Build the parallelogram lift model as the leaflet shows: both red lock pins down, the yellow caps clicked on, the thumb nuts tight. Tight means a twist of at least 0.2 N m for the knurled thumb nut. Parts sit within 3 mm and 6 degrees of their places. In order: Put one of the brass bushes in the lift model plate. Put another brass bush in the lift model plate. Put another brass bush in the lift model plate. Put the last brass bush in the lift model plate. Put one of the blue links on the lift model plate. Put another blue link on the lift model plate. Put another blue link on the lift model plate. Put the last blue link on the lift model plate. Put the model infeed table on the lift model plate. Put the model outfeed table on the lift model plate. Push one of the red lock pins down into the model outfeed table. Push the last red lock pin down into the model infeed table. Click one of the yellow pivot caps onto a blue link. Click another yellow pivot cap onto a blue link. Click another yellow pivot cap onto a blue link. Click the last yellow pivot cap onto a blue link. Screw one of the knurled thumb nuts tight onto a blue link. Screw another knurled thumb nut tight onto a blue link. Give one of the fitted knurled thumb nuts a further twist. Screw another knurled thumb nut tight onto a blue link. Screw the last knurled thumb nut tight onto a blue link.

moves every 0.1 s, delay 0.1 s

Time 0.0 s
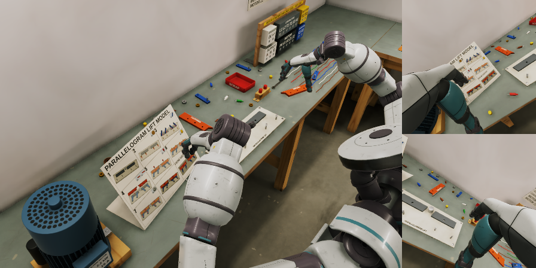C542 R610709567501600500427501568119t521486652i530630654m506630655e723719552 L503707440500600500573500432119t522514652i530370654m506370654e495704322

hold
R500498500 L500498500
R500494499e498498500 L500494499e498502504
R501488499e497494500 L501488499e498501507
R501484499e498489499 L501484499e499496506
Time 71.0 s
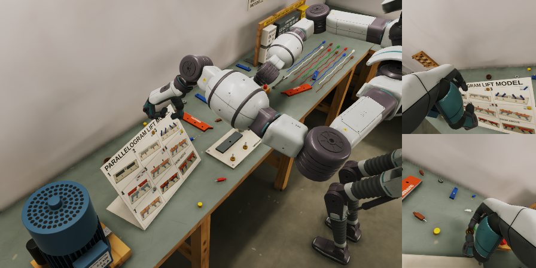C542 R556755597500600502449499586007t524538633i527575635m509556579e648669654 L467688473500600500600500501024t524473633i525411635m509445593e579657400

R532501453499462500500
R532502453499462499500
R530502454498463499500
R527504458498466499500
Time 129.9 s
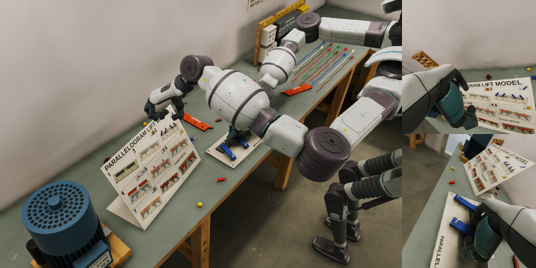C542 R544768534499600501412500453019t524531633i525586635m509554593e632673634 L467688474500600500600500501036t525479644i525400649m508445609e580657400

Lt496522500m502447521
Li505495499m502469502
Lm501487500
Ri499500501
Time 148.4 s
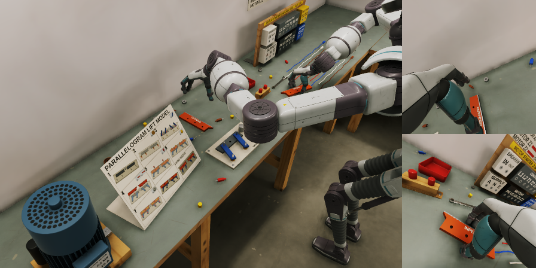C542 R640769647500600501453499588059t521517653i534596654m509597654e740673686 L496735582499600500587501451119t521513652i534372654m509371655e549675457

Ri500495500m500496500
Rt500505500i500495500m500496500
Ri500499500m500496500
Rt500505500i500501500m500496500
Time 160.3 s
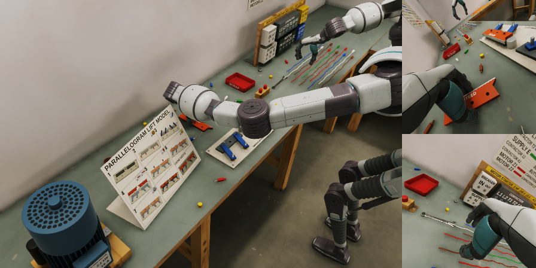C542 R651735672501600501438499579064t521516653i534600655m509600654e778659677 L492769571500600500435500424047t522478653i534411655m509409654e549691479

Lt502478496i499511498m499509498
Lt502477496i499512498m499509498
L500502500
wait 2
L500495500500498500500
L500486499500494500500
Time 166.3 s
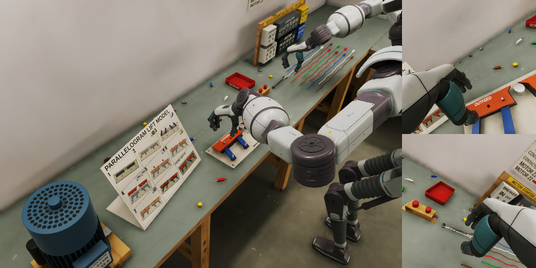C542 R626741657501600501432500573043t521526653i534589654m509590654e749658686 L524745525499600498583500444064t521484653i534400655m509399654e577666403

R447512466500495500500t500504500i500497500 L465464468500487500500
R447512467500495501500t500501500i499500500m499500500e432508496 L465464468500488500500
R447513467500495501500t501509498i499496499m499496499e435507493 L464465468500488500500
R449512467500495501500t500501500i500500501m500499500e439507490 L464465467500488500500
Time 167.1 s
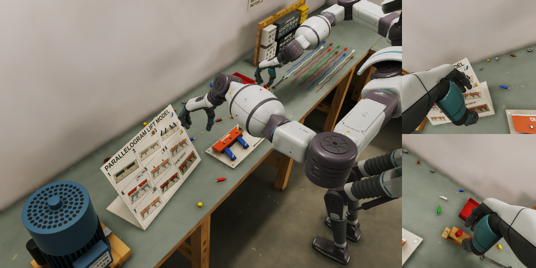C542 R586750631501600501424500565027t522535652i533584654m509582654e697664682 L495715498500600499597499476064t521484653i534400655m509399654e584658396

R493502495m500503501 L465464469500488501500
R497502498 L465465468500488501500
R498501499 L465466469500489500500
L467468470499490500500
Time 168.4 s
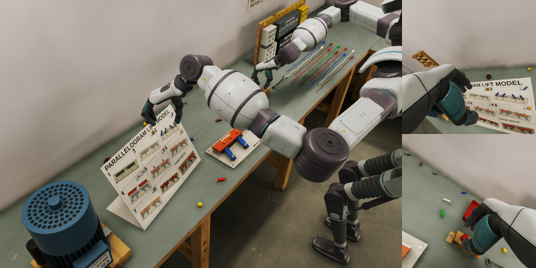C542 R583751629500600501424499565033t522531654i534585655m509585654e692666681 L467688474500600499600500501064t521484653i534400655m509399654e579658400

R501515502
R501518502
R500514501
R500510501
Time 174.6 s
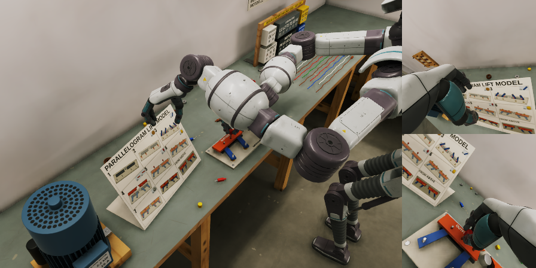C542 R535750531497600503410496544009t521543653i534572654m508573654e624687615 L467688474500600499600500501064t521484653i534400655m509399654e579658400

R500510500
R500512500
R500511500
R500509500e502510499
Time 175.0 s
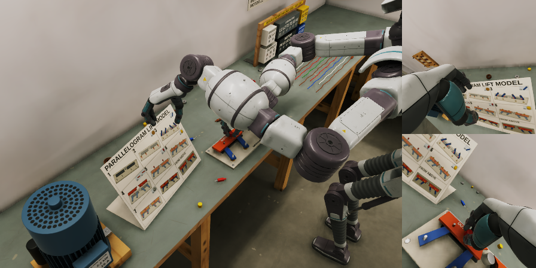C542 R535754531497600503410496544009t521543653i534572654m508573654e625689615 L467688474500600499600500501064t521484653i534400655m509399654e579658400

R500507500e504514499
R500506500e504516498
R499504500t502513496i499493498m500493497e504514498
R500504500t501504499i500498499m500498499e503509499
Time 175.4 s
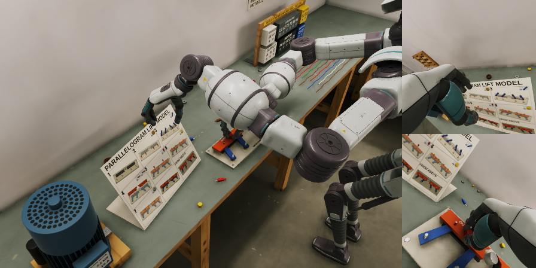C542 R535757531497600503410496544009t521543653i534572654m508573654e626694614 L468688474500600499600500501064t521484653i534400655m509399654e579658400

Rt500499500i500501500m500501500e501503499
hold
Rt500499500i499501500m500501500
Ri500501500m500501500
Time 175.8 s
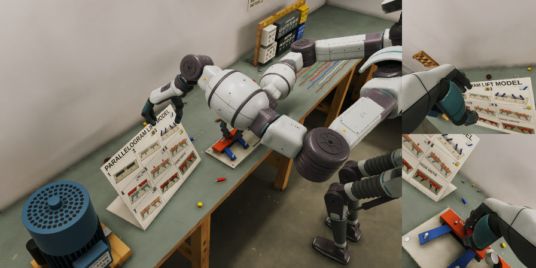C542 R535757531497600503410496544012t522542653i534574655m508574654e626696614 L468688474500600499600500501064t521484653i534400655m509399654e579658400

R500500500t500497500i500503500m500503500
Rt500493500i500507500m500507500
Rm500508500
Rt500496500i500504500m500504500
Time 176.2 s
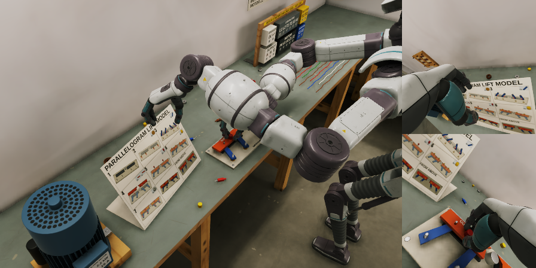C542 R535757531497600503410496544021t521537654i534578655m508579654e626696614 L467688474500600499600500501064t521484653i534400655m509399654e579658400

Rt500499500m501500500
hold
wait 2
R500492500t500499500i500501500m500501500
R500484501
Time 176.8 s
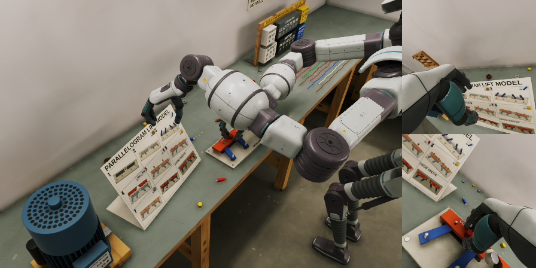C542 R535757531497600503410496544026t521535654i534581655m509581654e626696614 L467688474500600499600500501064t521484653i534400655m509399654e579658400

R502483503i500501500
R504488508i500501500m500501500
R510494519500501500500t500497500i500503500m500503500
R515497530500502500500e514502527
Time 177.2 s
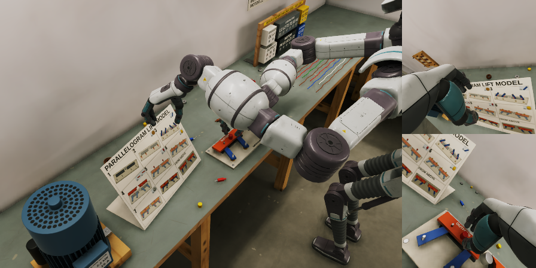C542 R536751533497600503410496544028t521534653i534582655m509582654e626693616 L468688474500600499600500501064t521484653i534400655m509399654e579658400

R521500543500503499500e521504537
R525500550500504499500e526502543
R527500554499505499500e530500546
R528500554499505499500e533499545
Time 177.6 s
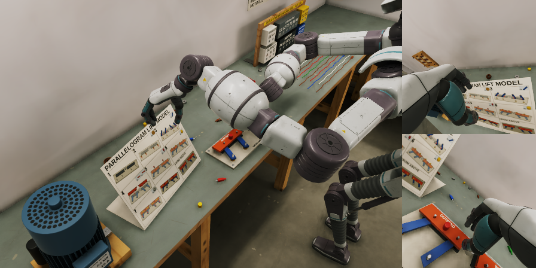C542 R544751549497600503412496547033t521531654i534585655m509585655e635694630 L467688474500600499600500501064t521484653i534400655m509399654e579658400

R528500555500504499500e535498543
R528499555500504499500e537497542
R528500555500504499500e539497540
R527500555499505499500
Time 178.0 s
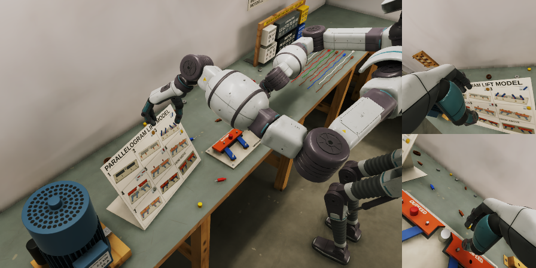C542 R556751571497600503415496553033t521531654i534585655m509585655e650693649 L467688474500600500600500501064t521484653i534400655m509399654e579658400

R527500554499505499500
R528500554500504498500
R528500554500504498500
R528500555500504499500
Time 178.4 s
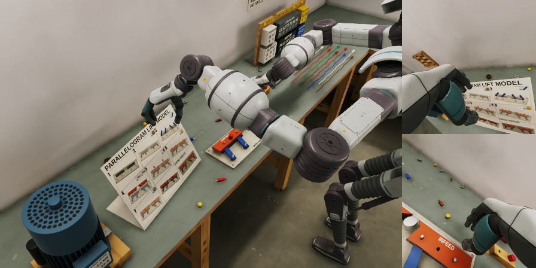C542 R567751594498600502419498558033t521531654i534585655m509585655e668691664 L468688474500600500600500501064t521484653i534400655m509399654e579658400

R528501555500504499500
R528500554500504499500
R527500553499504499500
R525500550499504499500
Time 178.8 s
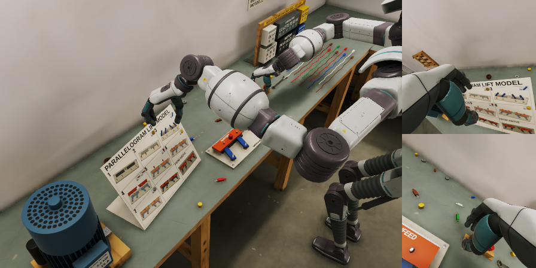C542 R579751617499600502422498563033t521531654i534585655m509585655e688688676 L468688474500600500600500501064t521484653i534400655m509399654e579658400

R522501543
R517500534
R511500523
R507500514
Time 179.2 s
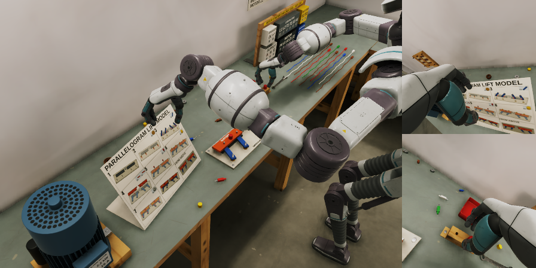C542 R589751635500600501424500565033t521531654i534585655m509585655e706685682 L468688474500600499600500501064t521484653i534400655m509399654e579658400

R504501507
R502501503
hold
hold
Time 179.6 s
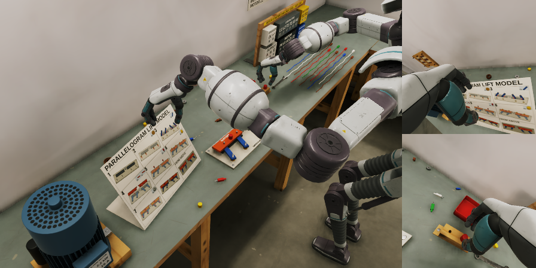C542 R591751639500600501424500565033t521531654i534585655m509585655e710684683 L467688474500600499600500501064t521484653i534400655m509399654e579658400

hold
R501508502
R502515503
R502518503
R500514501
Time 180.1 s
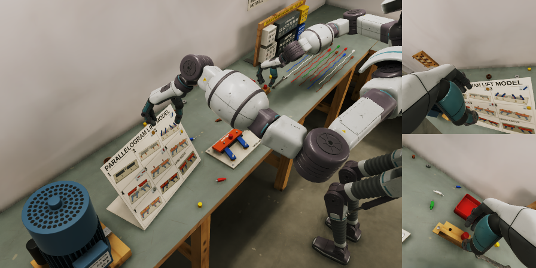C542 R592755640501600501424500565033t521531654i534585655m509585655e710685682 L467688474500600499600500501064t521484653i534400655m509399654e579658400

R500511500
R500508500
hold
hold
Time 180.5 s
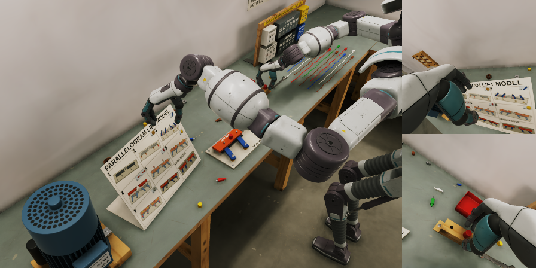C542 R592759640501600501424500565033t521531654i534585655m509585655e710688682 L467688474500600499600500501064t521484653i534400655m509399654e579658400

Rt500504500i500498500m500498500
Rt500507500i500495500m500495500
Ri500495500
Rt500506500i500495500m500495500
Rt500505500i500495500m500495500
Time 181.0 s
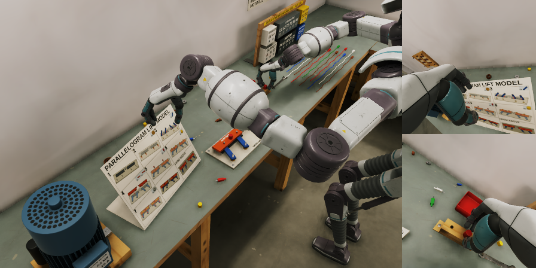C542 R592759640500600501424500565024t521537654i534581655m509581655e711688682 L467688474500600499600500501064t521484653i534400655m509399654e579658400

Rt500505500i500495500m500495500
Rt500505500i500494500m500495500
Rt500500499i500494500m500495500
Ri500499500m500495500
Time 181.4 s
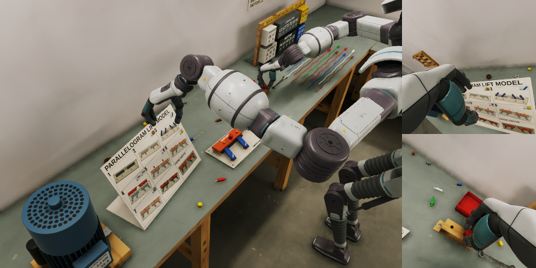C542 R592759640500600501424500565014t521541654i534575655m509575655e711688682 L468688474500600499600500501064t521484653i534400655m509399654e579658400

Rt500499499m500494499
Rt501507499i499497499m500499499
Rt501514497i499493498m499498498
hold
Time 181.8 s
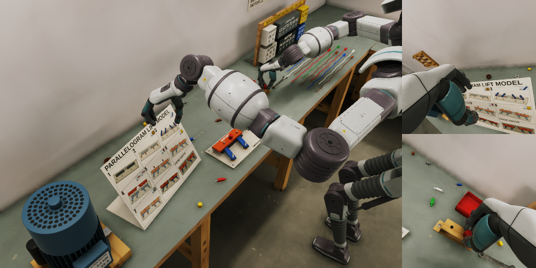C542 R592759640500600501424500565012t521539653i534573655m510571655e711688682 L467688474500600499600500501064t521484653i534400655m509399654e579658400

Rt501513497i499492498m499496498
Rt502513496m500495498
Ri498492497
hold
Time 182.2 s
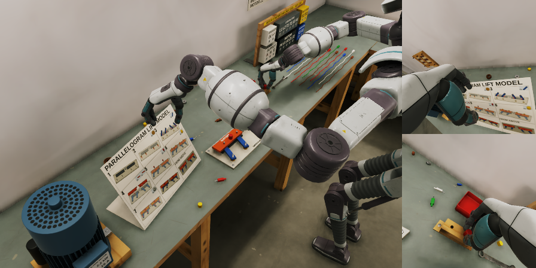C542 R592759640500600501424500565009t521542653i534573655m509571654e711688682 L468688474500600499600500501064t521484653i534400655m509399654e579658400

R500499500i498491497
R500492500
R499482500
R499472498
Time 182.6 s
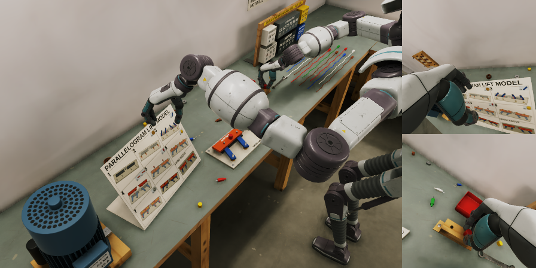C542 R592758640500600501424500565009t521543653i534573655m509571654e711687682 L467688474500600499600500501064t521484653i534400655m509399654e579658400

R498467493
R493469478
R488476463
R484486449t502514496
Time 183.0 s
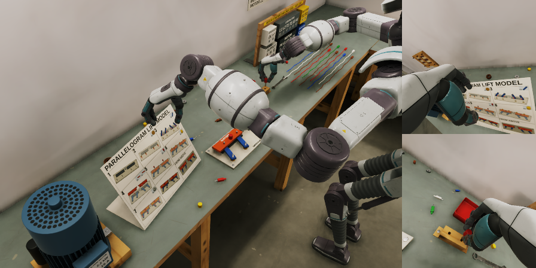C542 R590746636500600501424499565009t521542653i534573655m509571654e708683683 L468688474500600499600500501064t521484653i534400655m509399654e579658400

R482492443
R481497440t502515496i498490497
R481499441t502516495i498489496m499494497
R481500440t502517495
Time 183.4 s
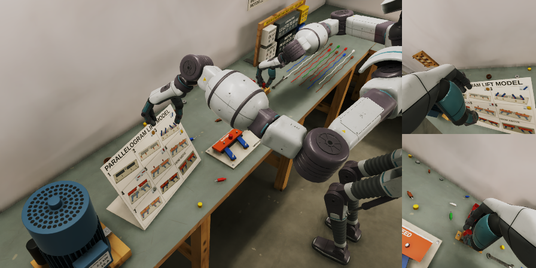C542 R583741614500600501424500565009t521543653i534573655m509571654e688685676 L467688474500600499600500501064t521484653i534400655m509399654e579658400

R482501440
R482502441e449503467
R483503445i497489496e450488468
R485505453e458487472
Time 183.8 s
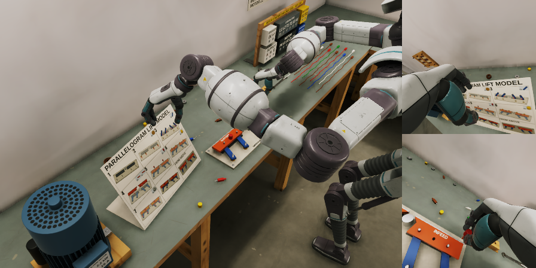C542 R575742589500600501424500565008t521543653i535573655m508571653e665688664 L467688474500600499600500501064t521484653i534400655m509399654e579658400

R489508463e467488476
R494510477e480490485
R497509490e490490494
R500508498e497496499
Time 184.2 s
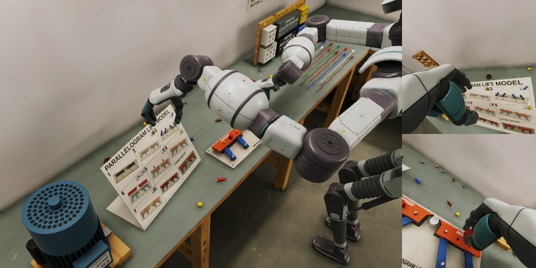C542 R570745573500600501424500565008t520543653i534573655m508570653e651682653 L467688474500600499600500501064t521484653i534400655m509399654e579658400

R500505500
hold
R500501500
hold
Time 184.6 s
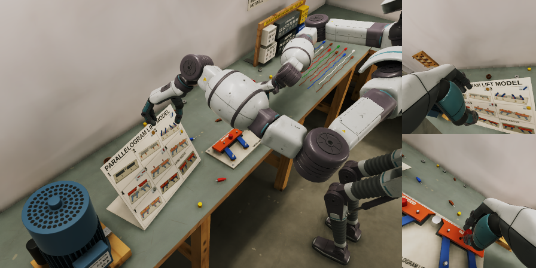C542 R570747572500600501424500565008t520543653i534573655m508570653e650682653 L467688474500600499600500501064t521484653i534400655m509399654e579658400

Ri498488496m500495499
hold
hold
R500503500500500503500
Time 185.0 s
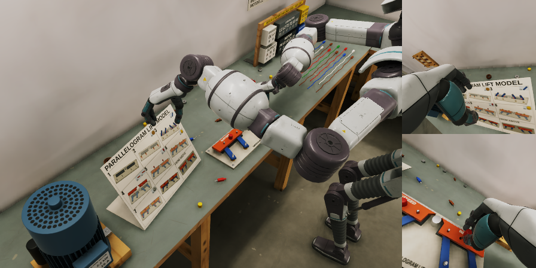C542 R570747572500600501424500565008t521543653i534573655m508570654e650682653 L468688474500600499600500501064t521484653i534400655m509399654e579658400

R501506499501500505500
R501507499
R500506499
R500508500
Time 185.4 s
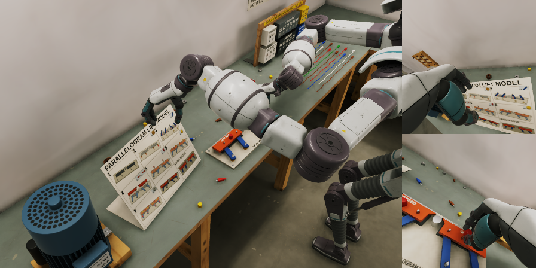C542 R570749572496600502424496565008t521543653i534573655m508570654e650683653 L468688474500600499600500501064t521484653i534400655m509399654e579658400

R500510500
R500511501
R500511500i497487495
R500509500
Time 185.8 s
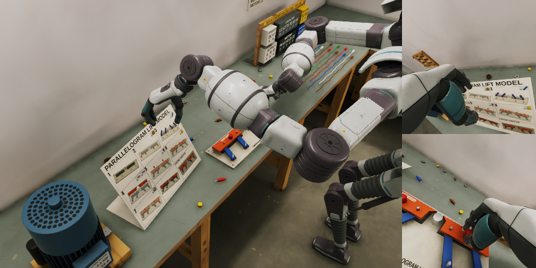C542 R570754572496600502424496565008t521543653i534573655m508570654e651685653 L467688474500600499600500501064t521484653i534400655m509399654e579658400

R500507500
R500506500
R500506500t502513496i498491496m500497498
Rt501504499i499497499m500499500
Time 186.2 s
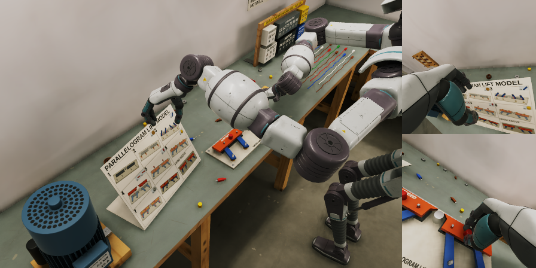C542 R570757572496600502424496565008t520543653i534572655m508570654e651687652 L467688474500600499600500501064t521484653i534400655m509399654e579658400

Rt500499500i500501500m500501500
hold
Rt500499500m500501500
Ri500501500m500501500
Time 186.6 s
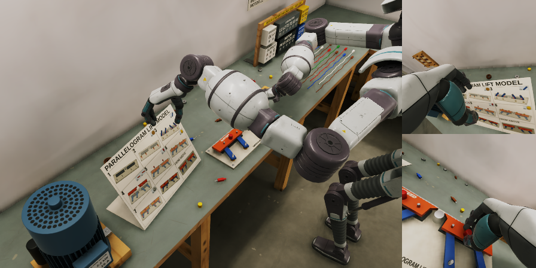C542 R570757572496600502424496565011t520541653i535574655m508571654e651687652 L468688474500600499600500501064t521484653i534400655m509399654e579658400

Rt500497500i500503500m500504500
Rt500493500i499507500m500509500
Rt501493500i499507499m500510500
Rt501496500i499504500m501506501
